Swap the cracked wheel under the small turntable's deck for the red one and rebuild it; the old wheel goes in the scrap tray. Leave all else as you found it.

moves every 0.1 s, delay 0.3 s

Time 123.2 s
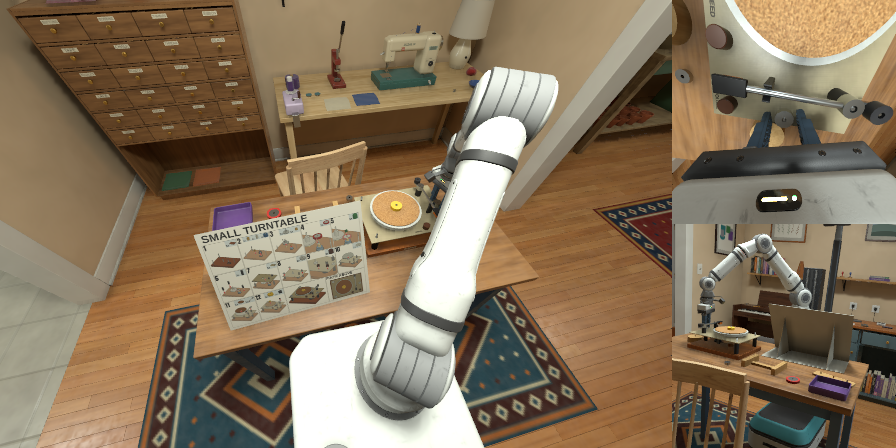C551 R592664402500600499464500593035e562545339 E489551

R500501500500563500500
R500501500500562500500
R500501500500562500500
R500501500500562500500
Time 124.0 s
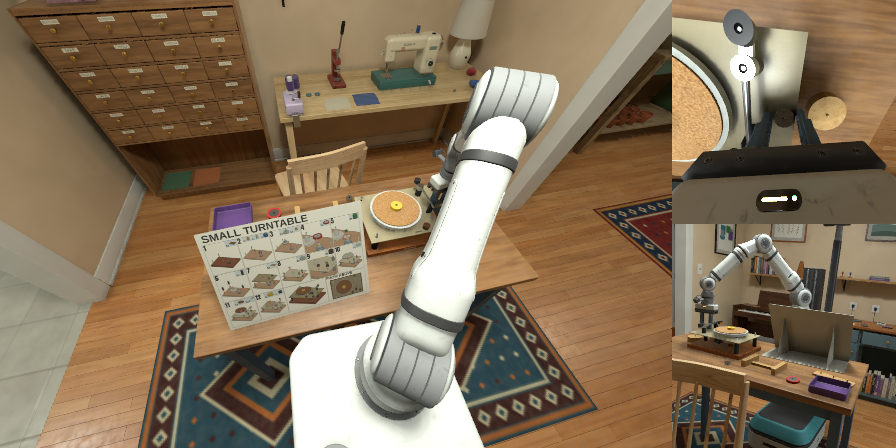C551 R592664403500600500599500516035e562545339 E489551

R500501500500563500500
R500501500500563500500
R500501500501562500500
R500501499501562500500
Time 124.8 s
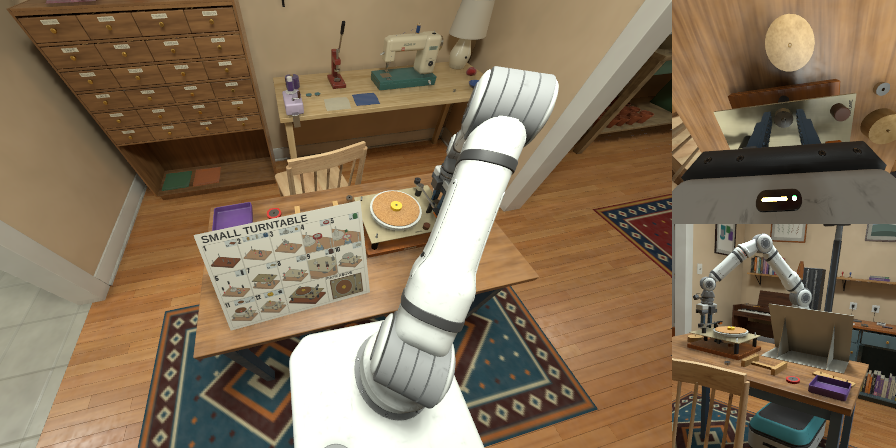C551 R592664402500600500493500400035e562545339 E489551

R500501500501562500500
R500501499501562500500
R500501499500562500500
R500501500500558500482
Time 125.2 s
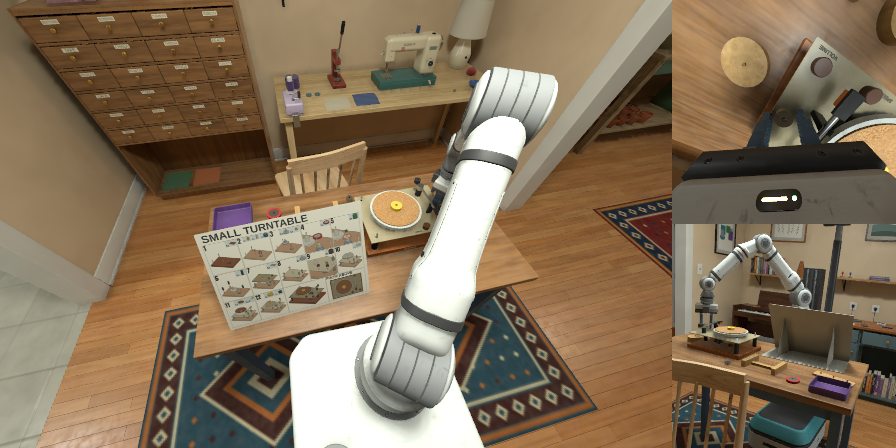C551 R592664403500600500418500443035e562545339 E489551

R500501501500537500500
R500501500500515500500
hold
hold
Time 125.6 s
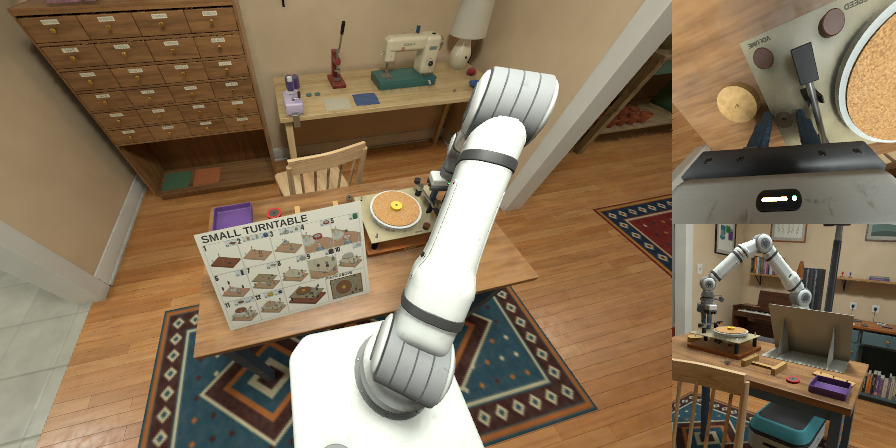C551 R592664403500600500401500515034e562545339 E489551

hold
R500501500500496500500
R500501500500475500490
R500501500500452500500
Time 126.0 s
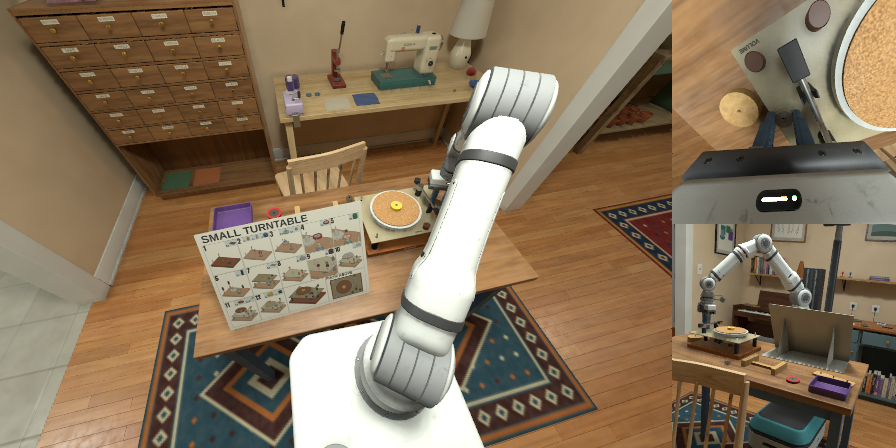C551 R592664403500600500402500518025e562545339 E489551

R500501500500440500500
R500501500500438500500
R500501500500438500500
R500501500500438500500
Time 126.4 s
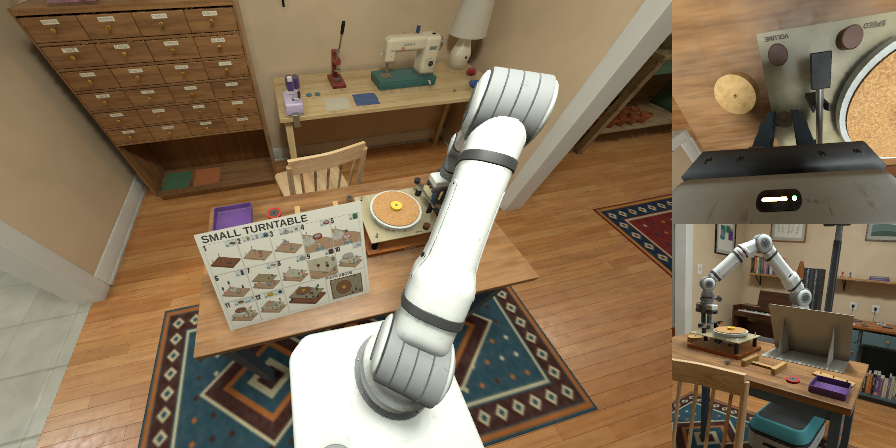C551 R592664403500600500404500473024e562545339 E489551

R500501500500438500500
R500501500500438500500
R500501500500437500500
R500501499500437499500
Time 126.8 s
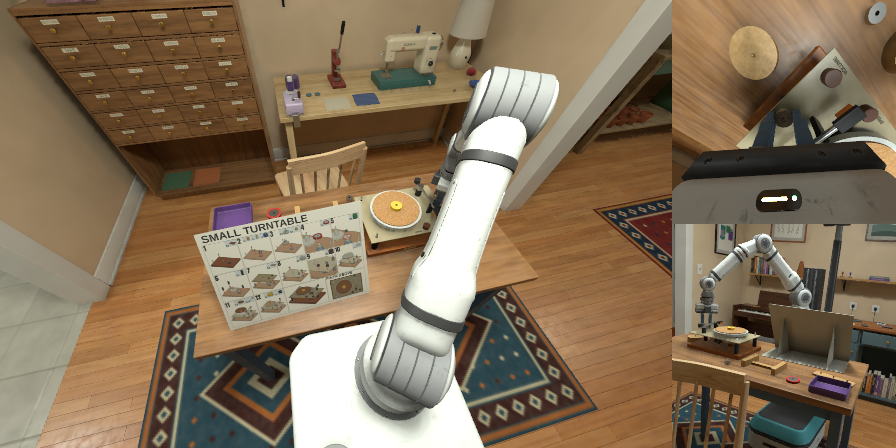C551 R592664403500600500472500404024e562545339 E489551

R500501499500438499500
R500501499499438500500
R500501500499438500500
R500501500500438499500
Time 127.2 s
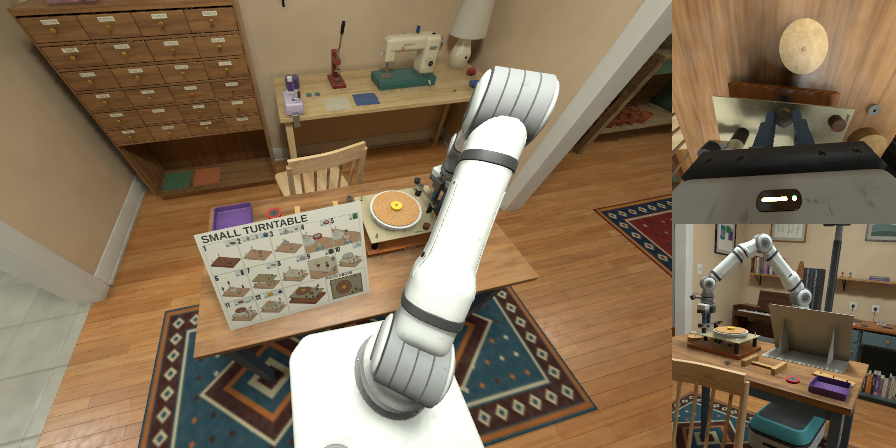C551 R592664403500600500549500413024e562545338 E489551

R500501500500438499500
R500501500500437499500
R500501500500437499500
R500501500500438499500
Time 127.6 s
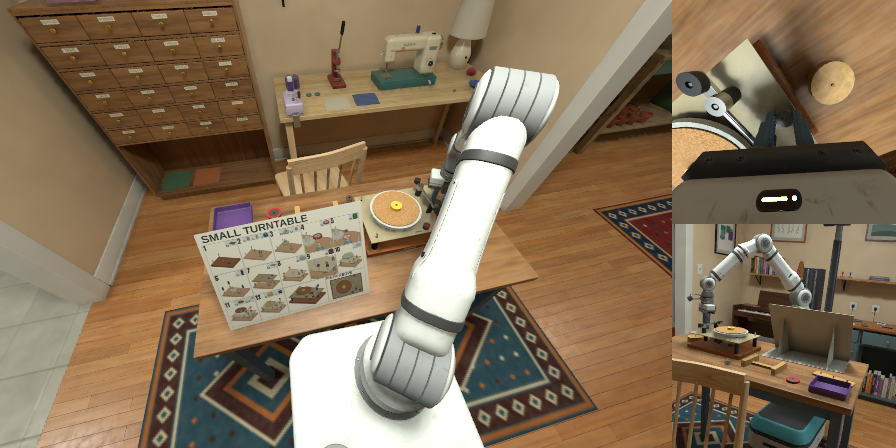C551 R592663403500600500600500494024e562545338 E489551

R500501500500438499500
R500501500500442499500
R500501500500463499500
R500501500500485500500
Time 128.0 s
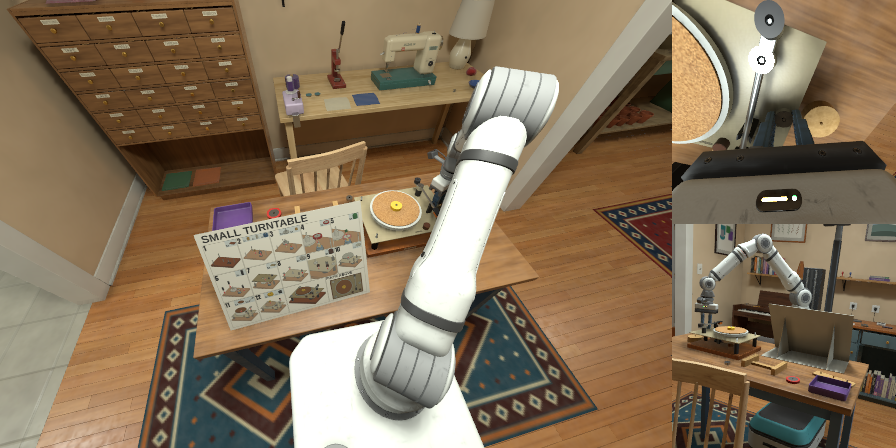C551 R592663403500600500567501575024e562545339 E489551

hold
hold
R500501500500480500500
R500500500500459500500
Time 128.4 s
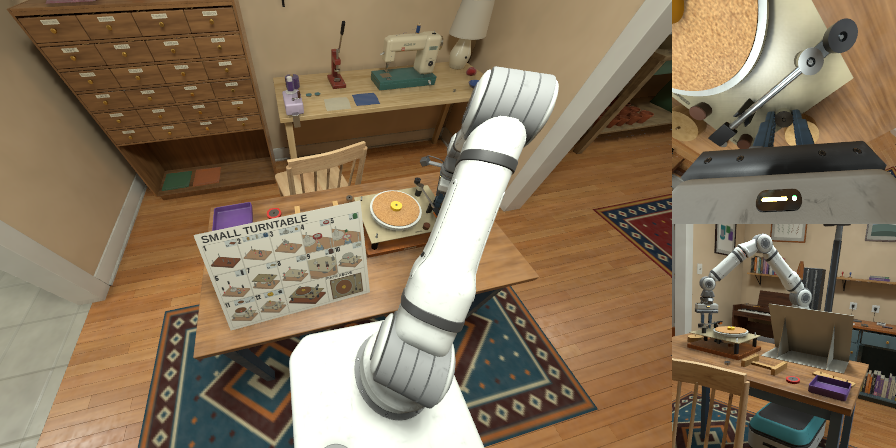C551 R592663403500600500538500592024e562545339 E489551

R500500500500450500500
R500499500500449500500
R500499499500449500500
R500500499500452500500
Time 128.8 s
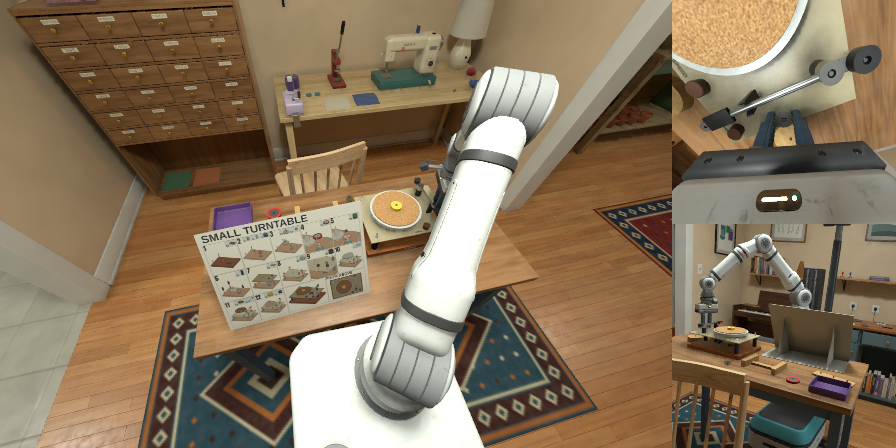C551 R592663403500600500493500600024e562545338 E489551

R500501500500470500500
R500501500500488500500
hold
hold
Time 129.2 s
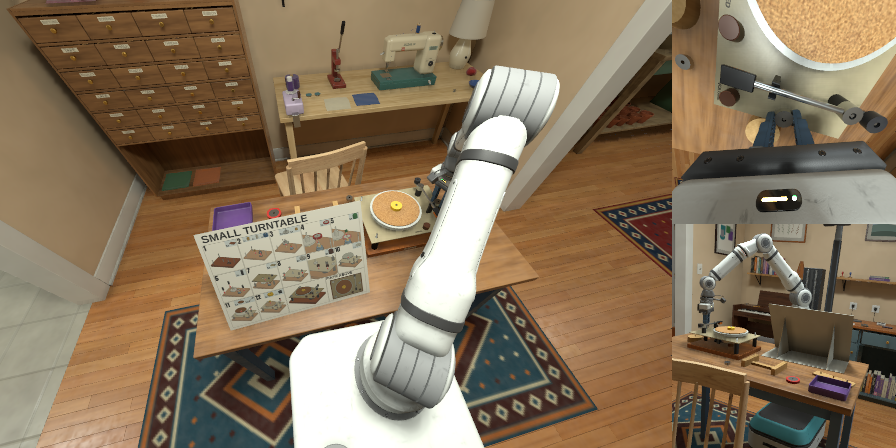C551 R592663403500600500436500577024e561545338 E489551

R500493500
R500485500500501500500
R501480501500505500500
R502482503500512500500
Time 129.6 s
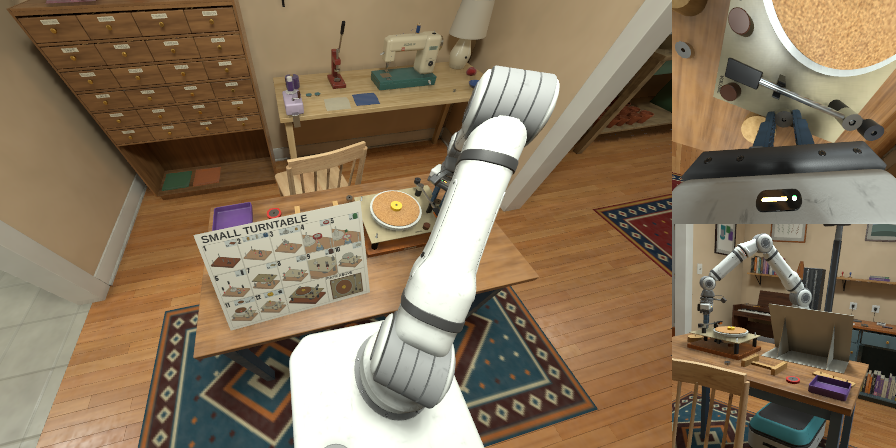C551 R592662402500600499434500575024e561544338 E489551

R505491508500525500500
R507501512500537500500
R509509515500547500500
R511511517500554500500
